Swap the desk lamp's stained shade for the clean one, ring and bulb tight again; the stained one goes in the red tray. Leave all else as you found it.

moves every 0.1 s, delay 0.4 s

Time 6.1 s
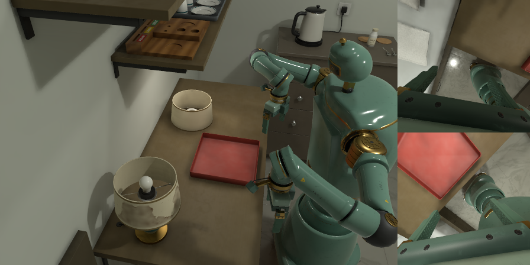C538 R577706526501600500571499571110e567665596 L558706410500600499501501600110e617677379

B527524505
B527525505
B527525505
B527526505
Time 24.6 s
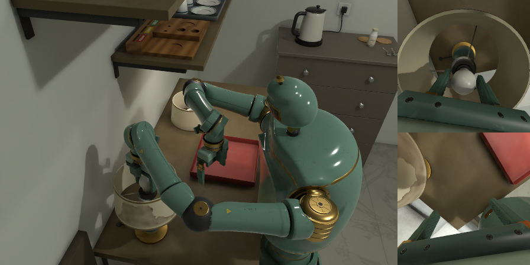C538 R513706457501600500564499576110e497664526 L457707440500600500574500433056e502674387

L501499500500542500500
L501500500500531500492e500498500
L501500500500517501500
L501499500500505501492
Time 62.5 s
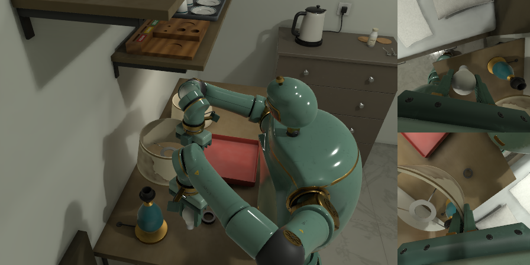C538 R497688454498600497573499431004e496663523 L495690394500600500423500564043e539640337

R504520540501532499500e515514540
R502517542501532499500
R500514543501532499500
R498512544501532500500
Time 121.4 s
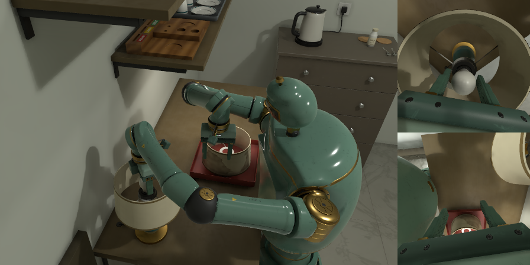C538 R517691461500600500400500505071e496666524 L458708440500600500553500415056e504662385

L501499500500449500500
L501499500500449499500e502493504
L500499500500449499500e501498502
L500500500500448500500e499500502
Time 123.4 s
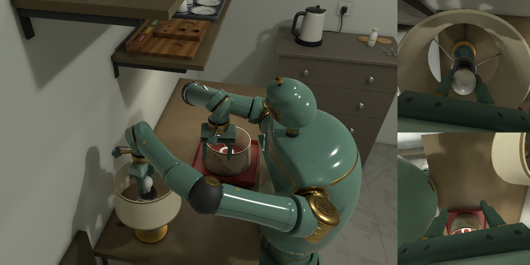C538 R516691461500600500400500505071e496666524 L457708440500600500544500590043e506656386

L501499501500552500500
L501499501500552500500
L501499501501552500500
L502499501501552500500
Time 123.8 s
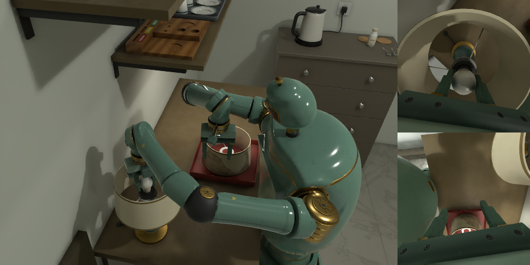C538 R516691461500600500400500505071e496666524 L457708440500600500595500531043e504663385

L502499501500552500500
L502499501500552501500
L502499501501552501500
L502499501501552500500e500508503
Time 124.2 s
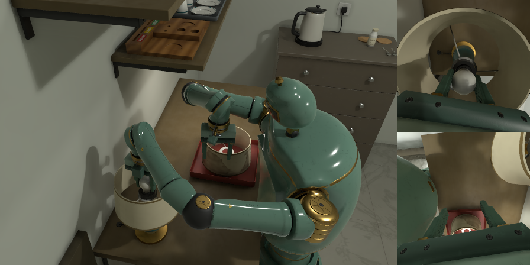C538 R516691461500600500400500505071e496666524 L457708440500600500589500454043e502670386

L502499501501553500500e500502501
L502499501501553501500e500500499
L501499500501553501500e500501498
L501499501501554500500e500500500
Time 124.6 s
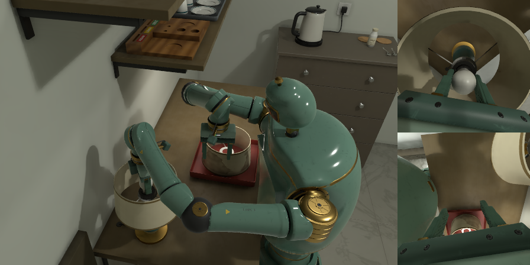C538 R516691461500600500400500505071e496666524 L457708440500600499529499404043e501676388

L501499500500552500500
L501499501500543500500e500501501
L501499501500532500500
L501499500500518500500
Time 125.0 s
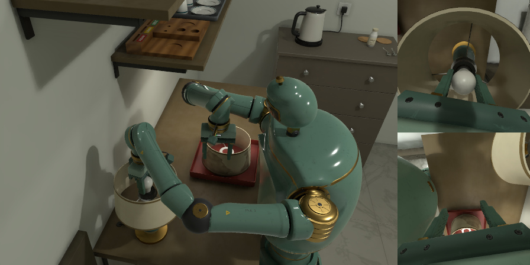C538 R516691461500600500400500505071e496666524 L457708440500600500453500412044e502676388

L501499500500507500500
hold
hold
L501499501500501500521
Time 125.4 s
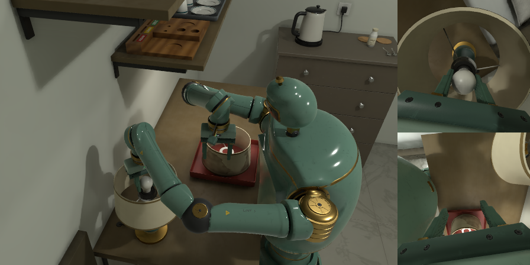C538 R516691461500600500400500505071e496666524 L457708440500600500410500455044e502677388

hold
hold
hold
L501493499
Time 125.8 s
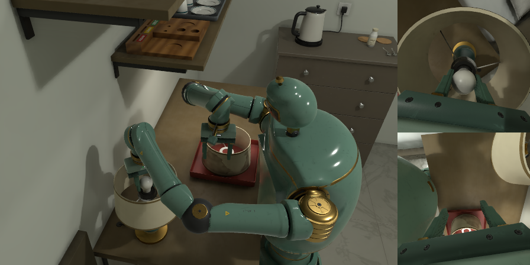C538 R516691461500600500400500505071e496666524 L457708440500600500408500460043e502677388

L501482499
L502476499
L504478498
L510481491500497501500e504477484
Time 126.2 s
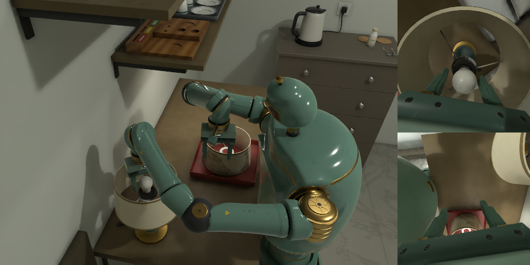C538 R516691461500600500400500505071e496666524 L457708440501600500408500461064e502677389

L520482481500492500500
L530483472500488500500
L535486467500486499500
L537490466500484499500
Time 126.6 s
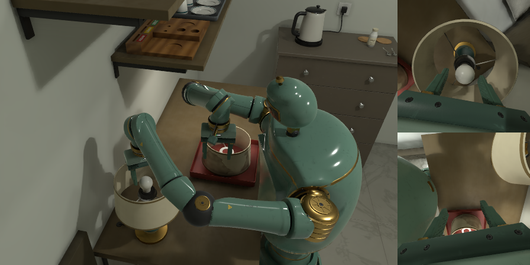C538 R516691461500600500400500505071e496666524 L459699439500600500408500460064e502670389

L538494466500482499500
L539497466500481499500
L539500466500479499500
L539502468499478498500
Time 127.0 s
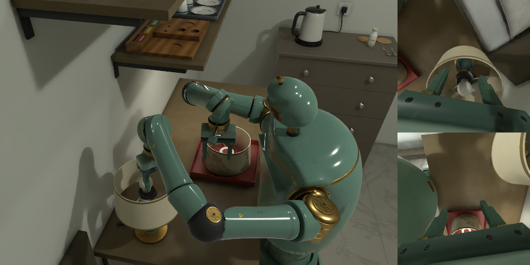C538 R516691461500600500400500505071e496666524 L472692427499600500417499444064e506661371

L538501468499477498500
L534499473500480499500
L526497480500485499500
L516498487499491499500
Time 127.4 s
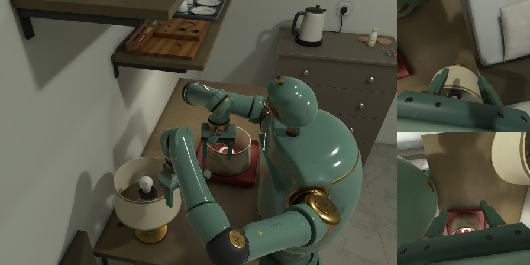C538 R517691461500600500400500505071e496666524 L488691412499600500438499422064e517656351

L507499495499496499500
hold
hold
L501499500500500500500
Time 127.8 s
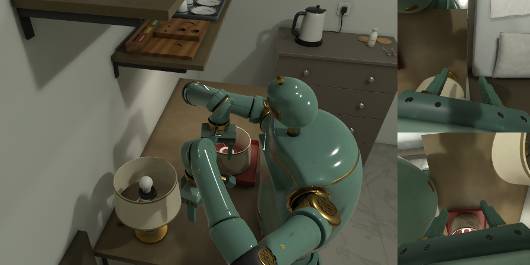C538 R517691461500600500400500505071e496666524 L501691402499600500460500408064e528653338

hold
hold
L500500500
hold
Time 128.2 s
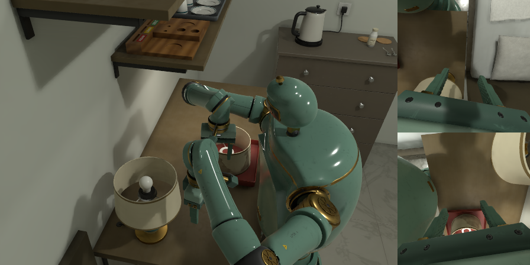C538 R516691461500600500400500505071e496666524 L502691401500600500462500407064e530652337

hold
hold
hold
hold
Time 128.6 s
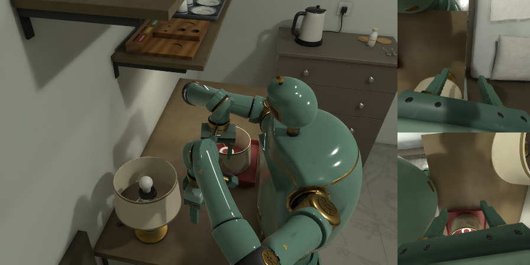C538 R517691461500600500400500505071e496666524 L502691401500600500462500407064e530652337

hold
hold
hold
hold
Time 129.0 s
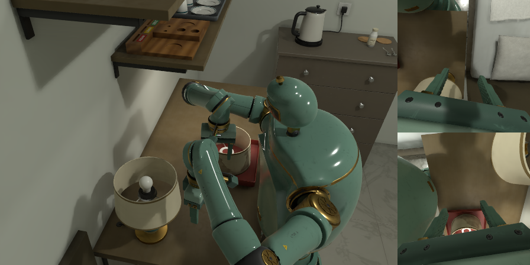C538 R517691461500600500400500505071e496666524 L502691401500600500462500407064e530652337

done
